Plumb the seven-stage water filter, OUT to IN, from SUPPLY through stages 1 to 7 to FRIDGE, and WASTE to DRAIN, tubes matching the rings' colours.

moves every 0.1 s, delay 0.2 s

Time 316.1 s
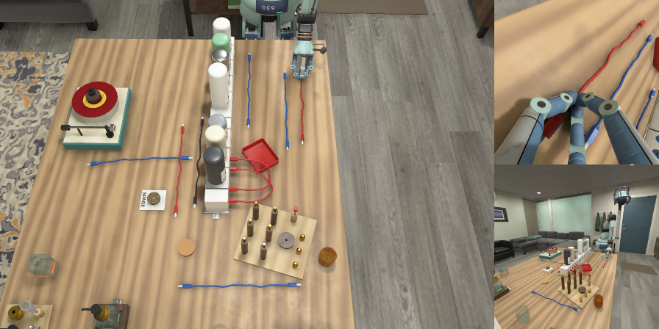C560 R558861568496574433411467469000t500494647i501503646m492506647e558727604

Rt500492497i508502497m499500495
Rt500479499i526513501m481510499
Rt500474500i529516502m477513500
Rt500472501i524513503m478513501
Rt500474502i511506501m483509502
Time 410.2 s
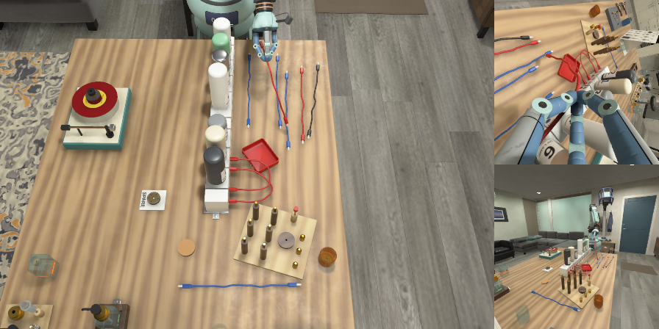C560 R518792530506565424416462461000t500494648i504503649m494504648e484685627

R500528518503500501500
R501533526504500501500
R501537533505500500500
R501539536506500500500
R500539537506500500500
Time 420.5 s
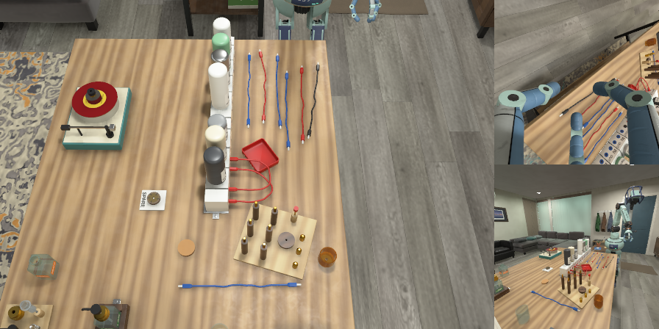C560 R618801589504579439417469455051t500466647i529517646m471517646e582682669

B495524500
B496520500
B496516500
B497511500
B499505500
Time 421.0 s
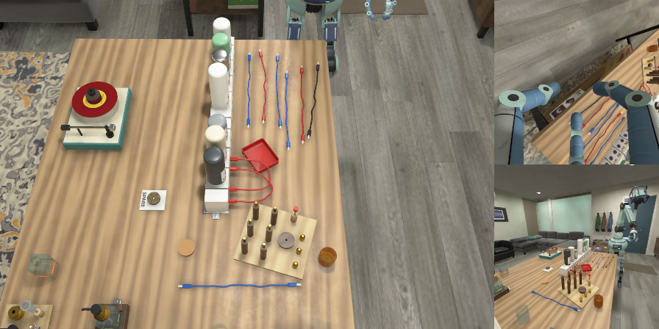C560 R632801592503579439416469455051t500466647i529517646m471517646e596682672

B500502498
B500503494
B500505489
B500509483
B500512476
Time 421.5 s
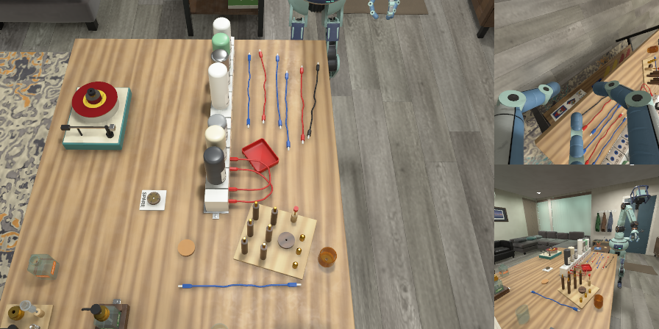C560 R634801592503579439416469456051t500466647i529517646m471517646e599682673

B500515470
B501518464
B501521459
B501523454
B501525449
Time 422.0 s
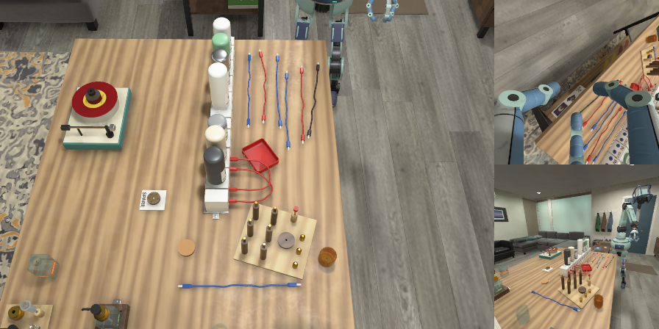C560 R631801588497579439412469464051t500466647i529517646m471517646e604682672

B501527445
B502529440
B502531437
B502533434
B502535430
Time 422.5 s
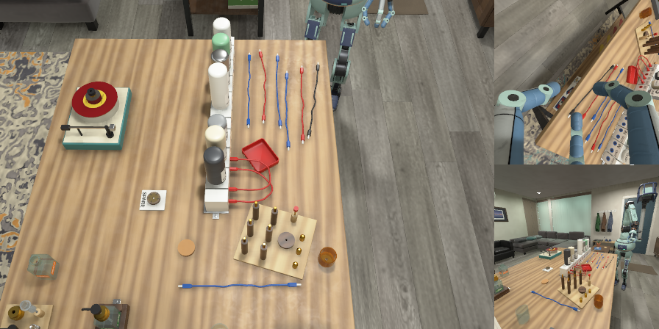C560 R623801580485579440407469482051t500466647i529517646m471517646e613682668

B503537425
B503537423
B503538422
B503538423
B503540419
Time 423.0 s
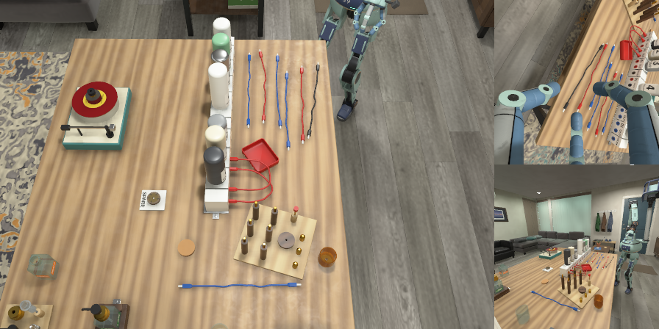C560 R610801572470579447405469508051t500466647i529517646m471517646e624682659

B502539421
B503539420
B503539420
B503539422
B503539422
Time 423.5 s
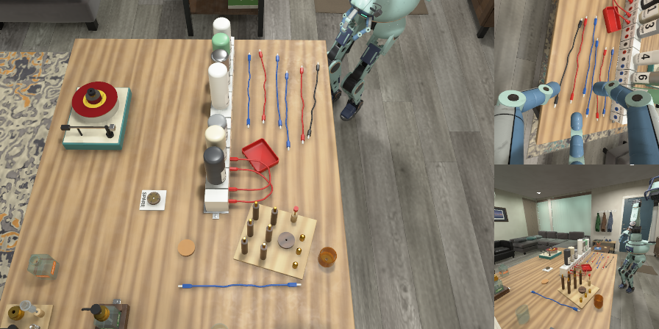C560 R594801568455579458412469536051t500466647i529517646m471517646e633682647

B502537425
B502535427
B502534430
B502533433
B502531438
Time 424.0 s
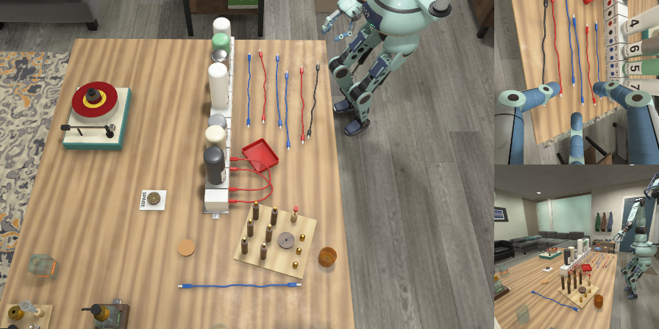C560 R578801569445579473426469559051t500466647i529517646m471517646e638682633

B502529441
B501527445
B501524451
B501522456
B501519461
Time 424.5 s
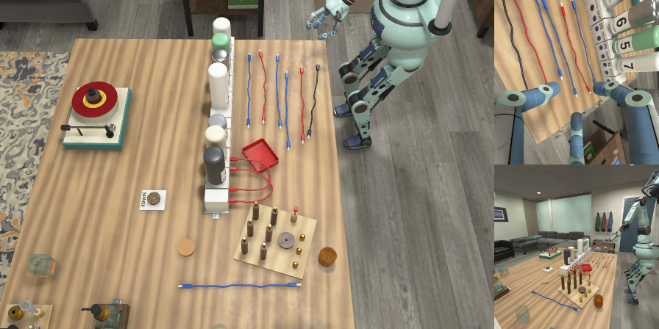C560 R565801573440579486442469575051t500466647i529517646m471517646e638682622

B500516467
B500514472
B500511478
B500508484
B500505490
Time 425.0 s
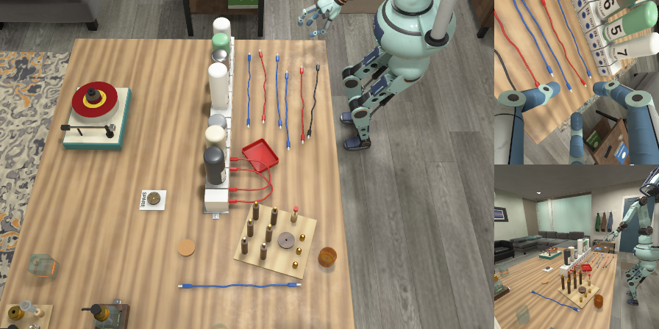C560 R558801577439579495453469582051t500466647i529517646m471517646e638682614

hold
B501501500
B501503501
B501506500
B502509500
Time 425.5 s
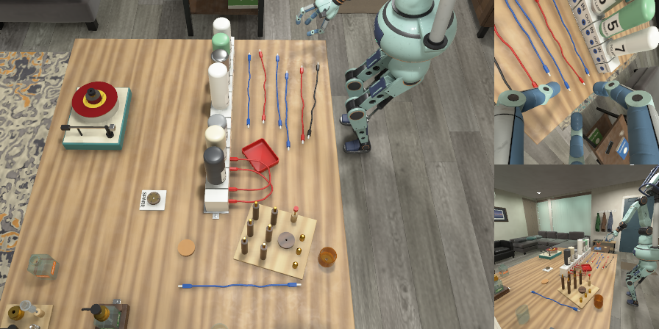C560 R556801578439579497456469584051t500466647i529517646m471517646e637682613

B502512500
B503515500
B503517500
B504519500
B504521500
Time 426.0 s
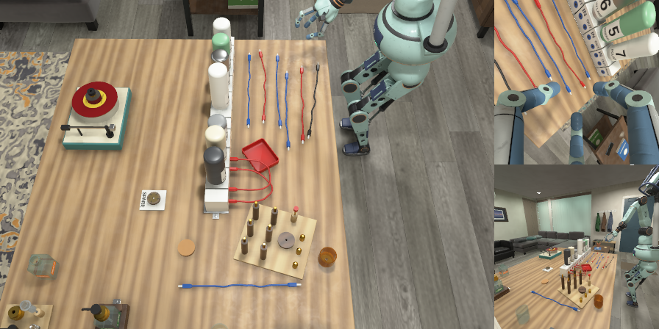C560 R555801573439579497456469584051t500466647i529517646m471517646e636682607

B505523500
B505525500
B506528500
B506530500
B507531500
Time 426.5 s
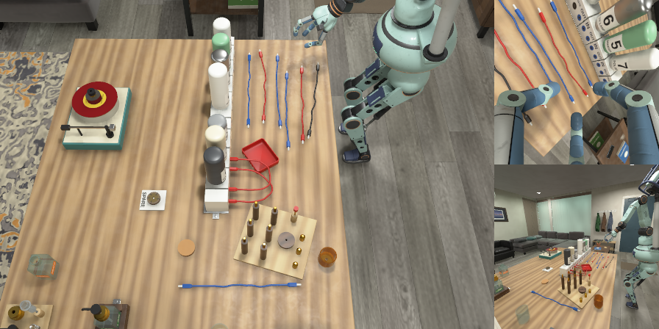C560 R553801561439579497455469584051t500466647i529517646m471517646e633682596

B507532500
B507534500
B507535500
B507537500
B507537500
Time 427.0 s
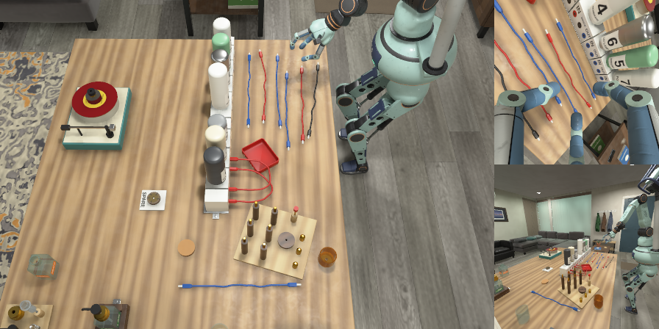C560 R549801544439579497455469584051t500466647i529517646m471517646e630682579

B508538500
B508538500
B508540500
B508540500
B508541500
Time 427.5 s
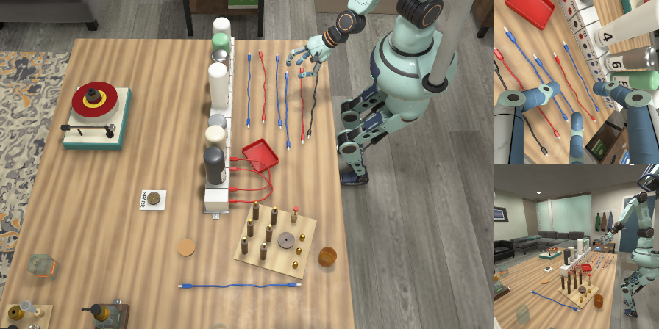C560 R544801523439579497456469584051t500466647i529517646m471517646e625682558

B508540500
B508539500
B508539500
B508540500
B508538501
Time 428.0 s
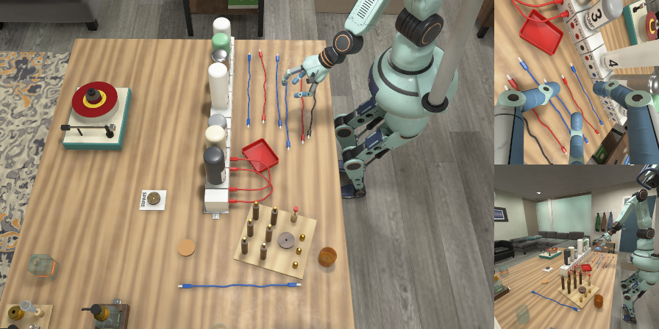C560 R540801501439579497455469584051t500466647i529517646m471517646e620682536

B508537501
B508537500
B507536500
B507534500
B507532500
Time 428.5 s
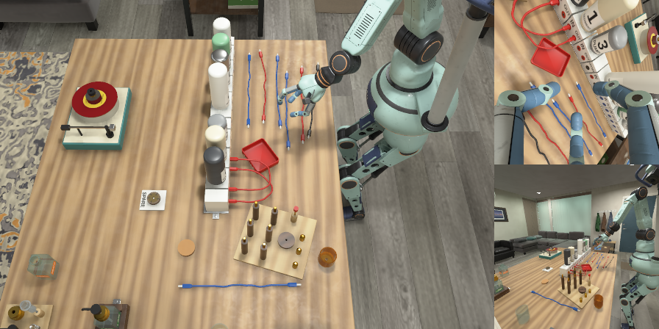C560 R535801481439579497455469584051t500466647i529517646m471517646e616682516

B506531500
B506529500
B506528500
B505525500
B505523500
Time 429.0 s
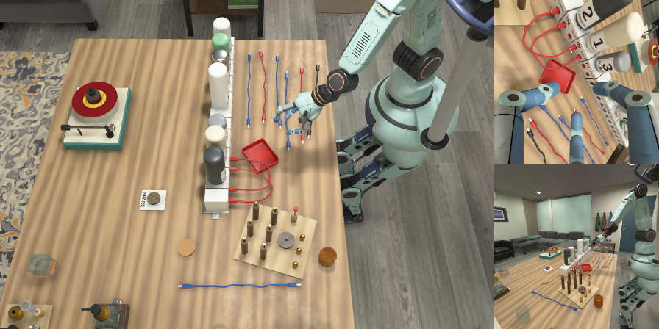C560 R531801463439579497455469584051t500466647i529517646m471517646e612682498

B504521500
B504519500
B503517500
B503514500
B502512500
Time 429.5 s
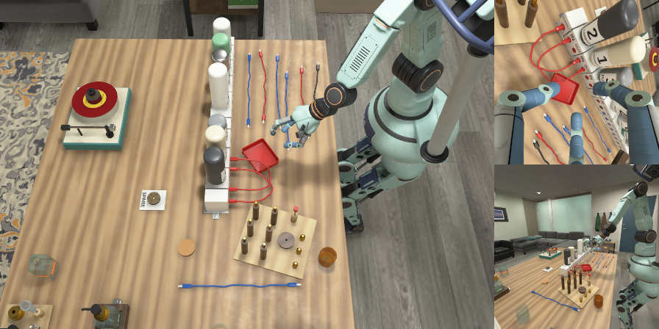C560 R528801451439579497455469584051t500466647i529517646m471517646e609682486

B502509500
B502507500
hold
hold
hold
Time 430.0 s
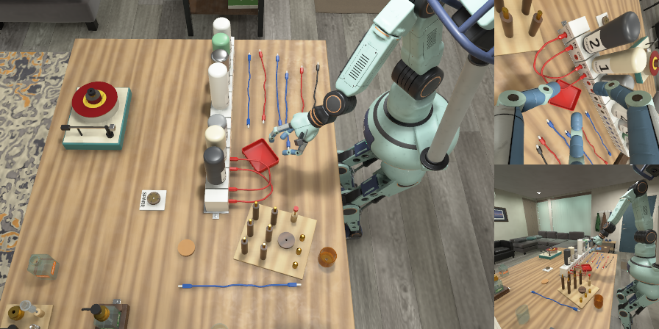C560 R527801445439579497455469584051t500466647i529517646m471517646e608682480

hold
hold
hold
R499502505500502500500
R499504511500504500500
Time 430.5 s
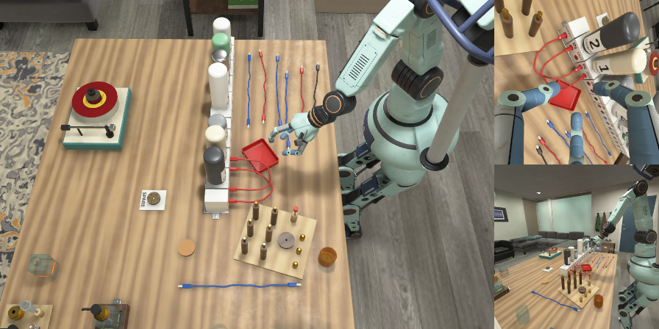C560 R527801445439579497455469584051t500466647i529517646m471517646e608682480

R498508521500507500500
R496511531500511501500
R494515541500515501500
R493517547500517501500
R493518550500518501500
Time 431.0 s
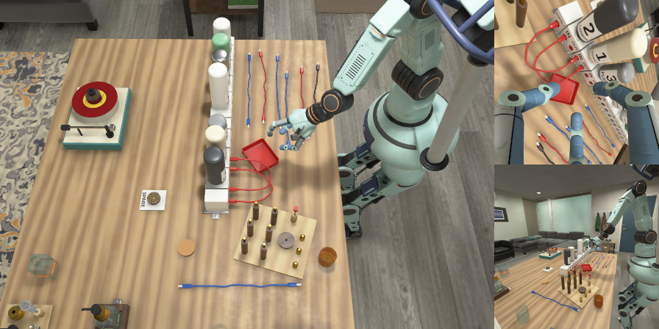C560 R526804454438579503465469588051t500466647i529517646m471517646e606683480

R494517549501518501500
R494518550501518500500
R493518550501518500500
R494518550501518501500
R497517549501518501500
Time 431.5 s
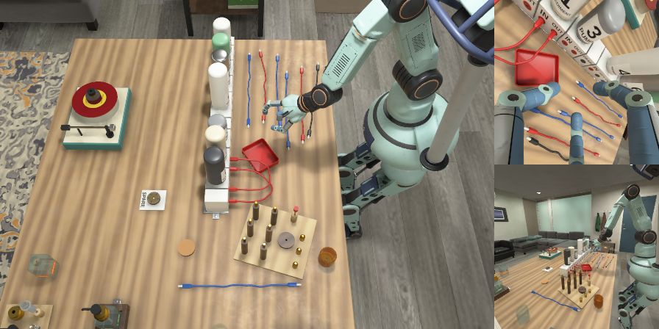C560 R522813481442578523495468595051t500466647i529517646m471517646e596687481

R504517547501518501500
R511516545501518501500
R518516543501517501500
R523516544501518501500
R527516544501518500500
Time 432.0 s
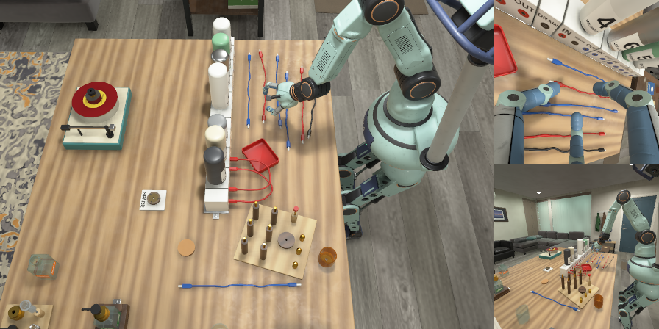C560 R523823508452577542527468591051t500466647i529517646m471517646e584693486

R527515542501518500500
R527515542501518500500
R528516543501518500500
R527515543501518500500
R527515543501518500500
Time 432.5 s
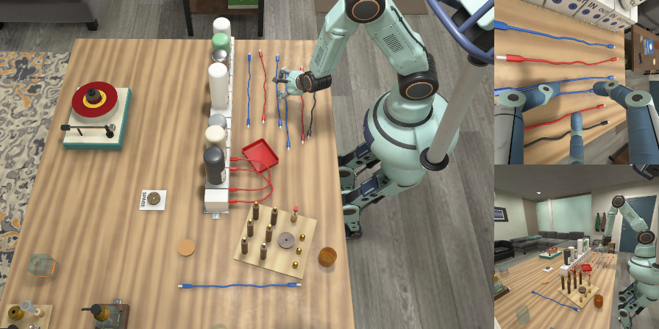C560 R538831532468576556556467576051t500466647i529517646m471517646e577698494

R526516542501518500500
R524518539501518501500
R520520533501518500500
R514522526501517500500
R507523517501515500500
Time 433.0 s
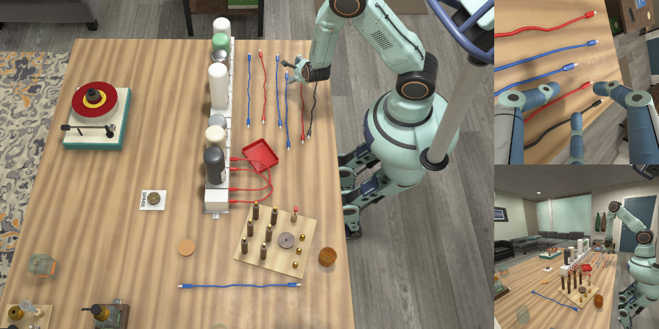C560 R552840555488575565578467553051t500466647i529517646m471517646e570706508

R503521510501512500500
R501515505501508500500
R500509502500505500500
R500504500
hold
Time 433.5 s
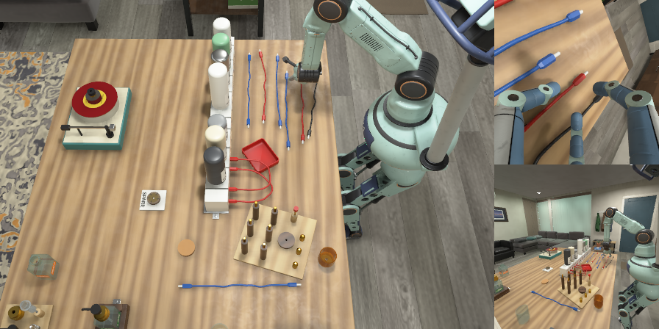C560 R557851564505574567589467531051t500466647i529517646m471517646e563718515

hold
R500503503t500505500i496498500m504498500
R500507506
R501510510t500505500i496498500
R501513512501499500500t500505500i496498500m504498500
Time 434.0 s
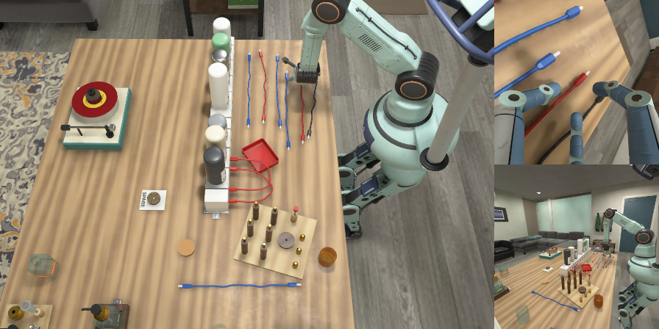C560 R557853565506575566590467529048t500468647i528516646m472516646e562719516

R501514510t500505500i496498500m504498500
R501514508t500505500i496498500m504498500
R501510505t500505500i496498500m504498500
R501507503t500505500i496497500m504498500
R501506501t500503500i496497500m503497500
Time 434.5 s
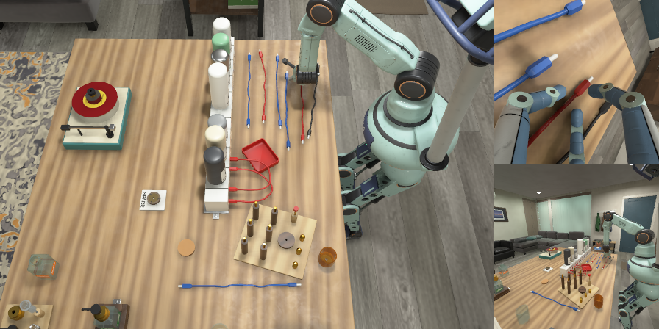C560 R558860570505574567589466530033t500477646i522513646m478513646e559726521

R501506501t500502501i496497500m502497501
R501506500t500502502i496498500m502497501
R501506500t500501502i496498500m501497501
R501506501t500501502i496498500m501496501
Rt500501502i496498500m501496501
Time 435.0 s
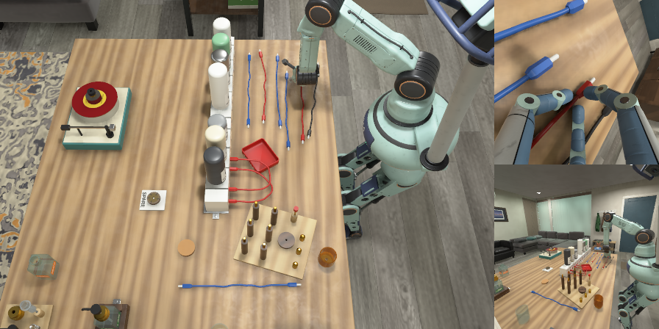C560 R557861570505574567589467530018t500487645i517510647m486511646e559727522

Rt500501502i496498500m501496501
Rt500501502i496497500m501496501
Rt500501502i496497500m501496501
R501503501t500501502i500500499m502495501
R501500501t500497501i500500499m503495500
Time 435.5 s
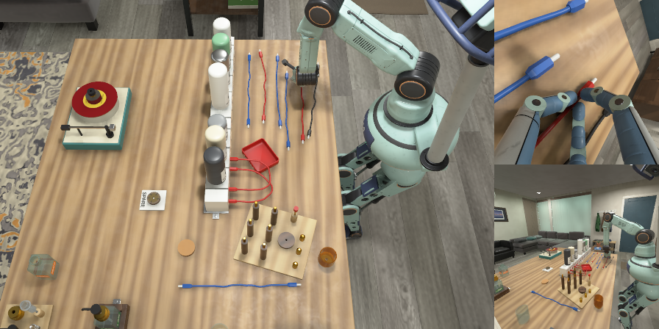C560 R557861570505574567589467530008t500492645i513507647m490509646e558728522

R502495501m501495500
R501487501t500506497i490494496m508492495
R500479500t500509496i489494495m510493493
R500473500t500510496i489494495m510493493
R500471500t500509496i492496496m510492493
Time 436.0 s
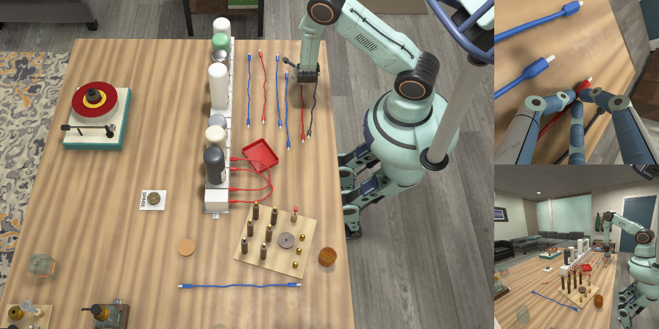C560 R558857570505574567589466530004t500491646i509505645m491506647e560725521

R500476500t500509495i492495495m511491492
R500482500t500510495i493495495m512490491
R501491500t500511494i491494494m514490490
R500497500m514489490
R500500500t500512494i490493493m515488489
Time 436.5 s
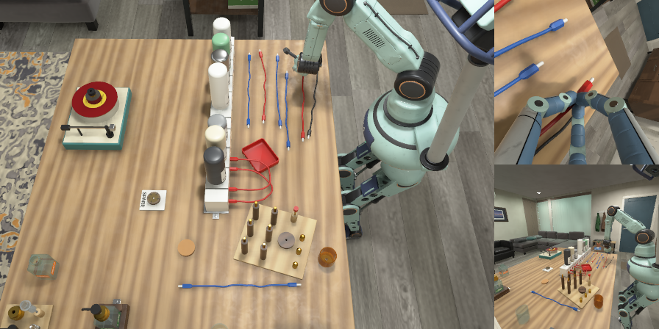C560 R558845570505574567589467530000t500493646i504503644m492507647e567713518

Rt500513493i489493492m516488488
Rt500509495i494496495m507493495
Rt500512492m515489489
Rm515489488
Ri494495495
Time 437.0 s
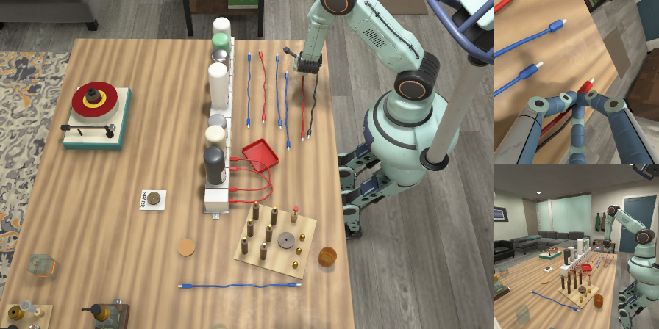C560 R558845570505574567589466530000t500493646i504504644m492508647e568712518

hold
Rm515488488
hold
hold
hold
hold
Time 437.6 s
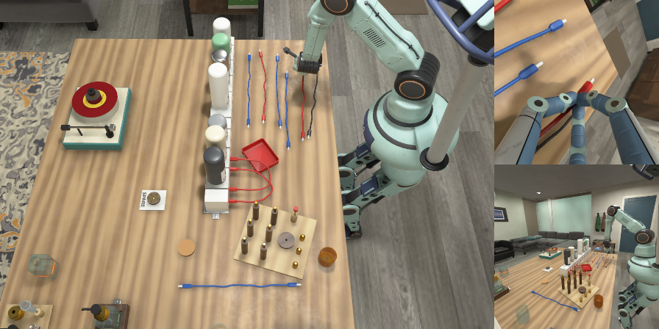C560 R558845570505574567589466530000t500494645i504504643m492507646e568713518

hold
R496498499500497500500
R492496497500494500500
R484493495500489500500
R476490493501484500500
R469487491501479500500
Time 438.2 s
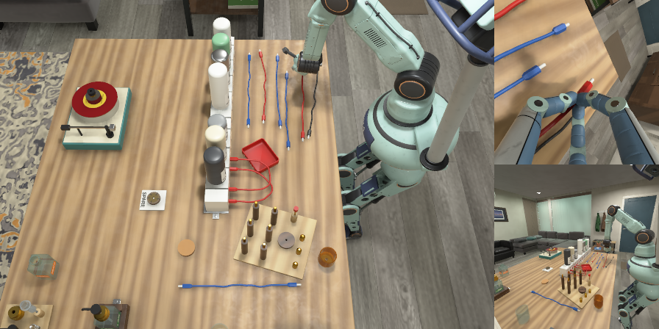C560 R556844570502574567588466534000t500494645i504504643m492507646e568712517

R465485490501476500500
R463483490501474500500
R465484489501474501500
R466484486501474501500
R469484483501475501500
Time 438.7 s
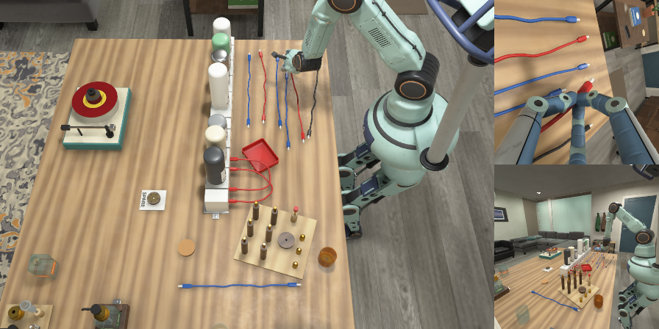C560 R539837565477573564568465564000t500494645i504504643m492507646e572706513

R471484478500474501500
R474484473500474501500
R476484470500474501500
R477485468500474501500
R478485468500474501500
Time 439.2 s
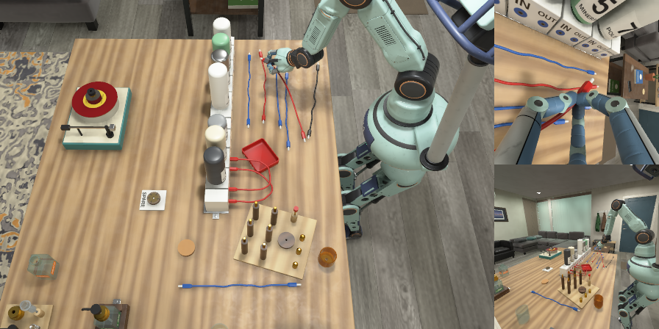C560 R521828554449572547532465588000t500494645i504504643m492507646e577700511

R479485468500474501500
R481483466500474501500
R485483465500474501500
R491482463500474501500
R495481462499474501500
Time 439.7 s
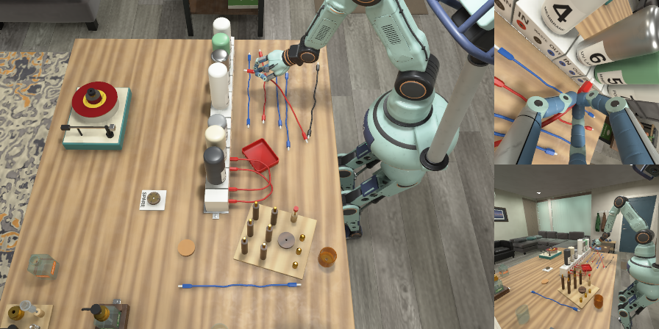C560 R509820535432571518488464592000t500494645i504504643m492507646e583695508

R498480460499474501500
R501481460499474501500
R504482462499474501500
R509482463499474500500
R515483465499474500500
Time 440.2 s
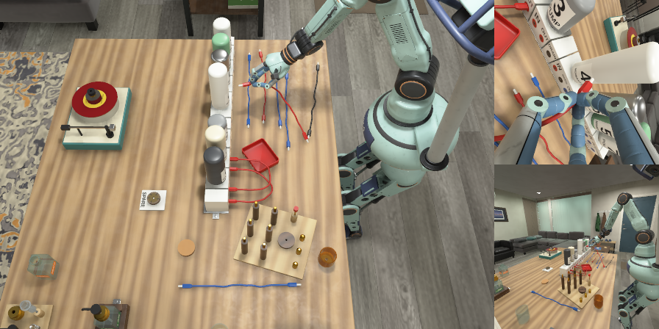C560 R506809514429569485447463577000t500494645i504504643m492507646e590690504

R519483467499474501500
R521484468499474501500
R521484468498474500500
R519487468498477500500
R516492468497481502500
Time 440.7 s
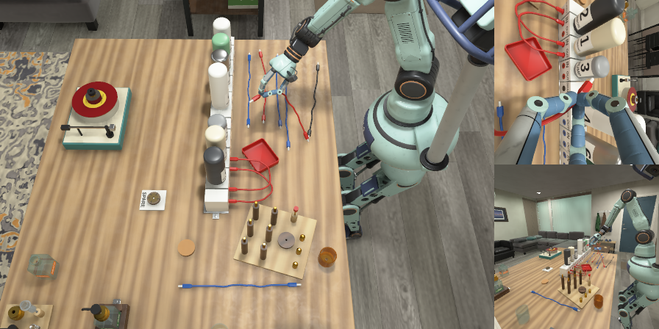C560 R515800494443568453419462544000t500494645i504504643m492507646e597687501

R509503469494490504500
R501513471491500505500
R494523472489510508500
R490530472487516510500
R488534473488520511500
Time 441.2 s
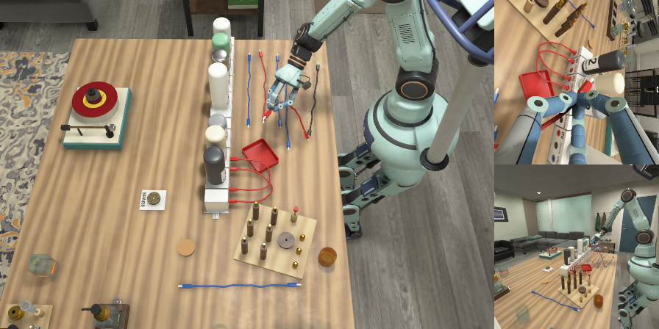C560 R521799477453561436412460526000t500494645i504504643m492507646e595687500

R488534474490521511500
R488535474493521509500
R487536473497521505500
R487535471501521499500
R487534470503522493500
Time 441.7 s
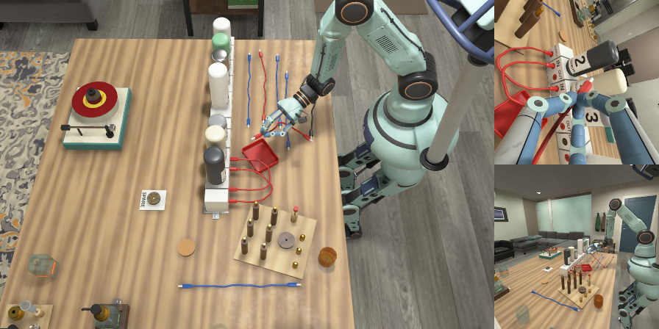C560 R515816462424538447435454561000t500494645i504504643m492507646e569705494

R487534470504522489500
R486534470504522487500
R486532471502521487500
R488531474501518487500
R490531480500514490500
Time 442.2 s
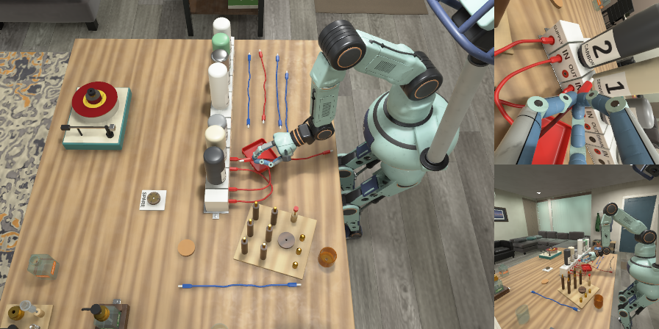C560 R507835448415550482457456579000t500494645i504504643m492507646e563716465

R492528487500509493500
R494522494
R496518498500502499500
R498512500
R499507500
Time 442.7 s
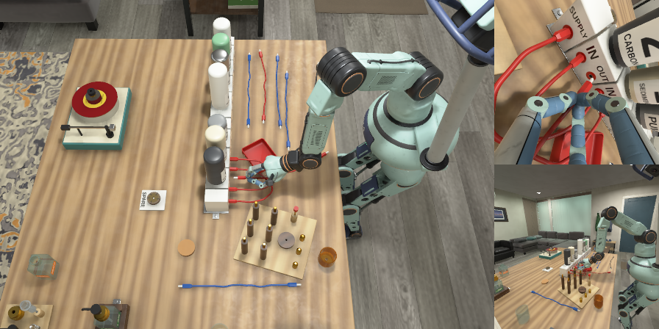C560 R502851439422563500469461587000t500494645i504504643m492507646e562725452

hold
R500501500
hold
hold
hold
R498498501500499500500
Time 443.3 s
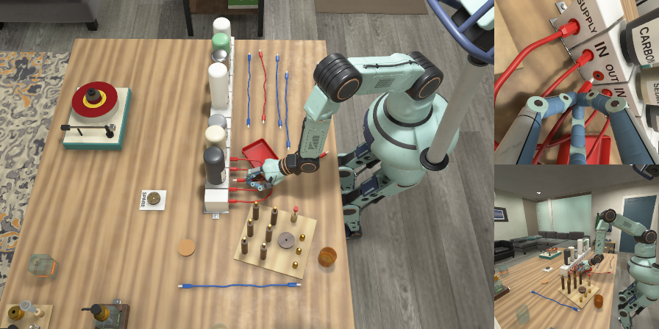C560 R502854439422563501469461587000t500494645i504504643m492507646e561729451

R497496501
R496496501
R496496501500499500500
R495498501
R495501502
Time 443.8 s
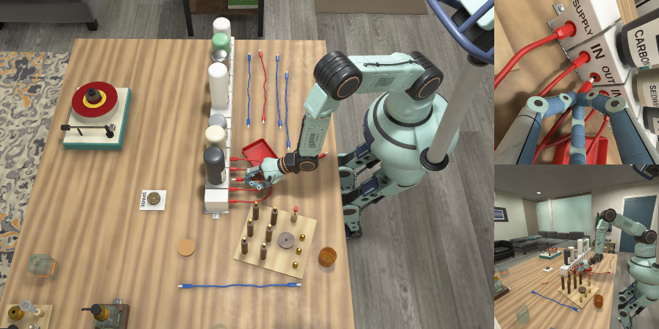C560 R500853440422563500468461586000t500494645i504504643m492507646e561728452

R496503502
R496503501
R495501500
R495499500
R494499500
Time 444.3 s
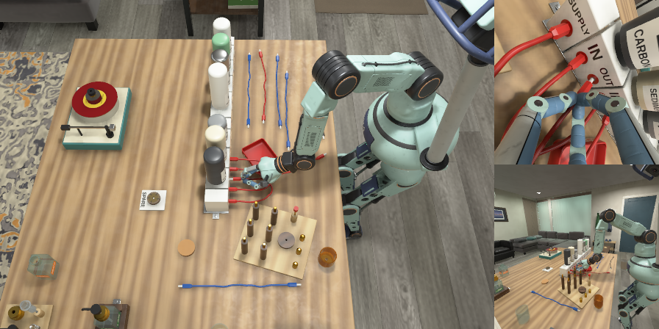C560 R498854440422563500468461586000t500494645i504504643m492507646e560729454

R493499499m516488488
R492500500
R491500500
R491500500
R490499500
